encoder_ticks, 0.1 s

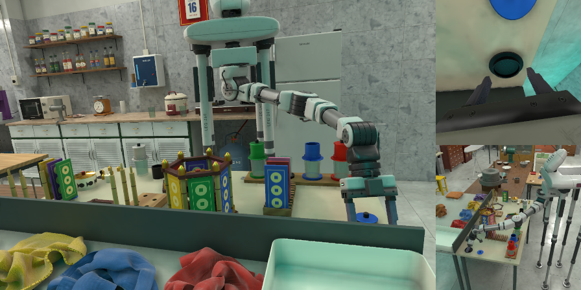R joints -45 80 88 45 98 60 2, 963 265 40, 41 0 -91, 3 100 1, 76. Torso joints 645. Base. Camera 1581 -62 416, -97 -3 -24, -1 100 -8
1531,2958,3049,2557,3165,2733,2072,76,645,0,0,2048

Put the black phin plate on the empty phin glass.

1540,2951,3048,2541,3162,2728,2080,54,645,0,0,2048
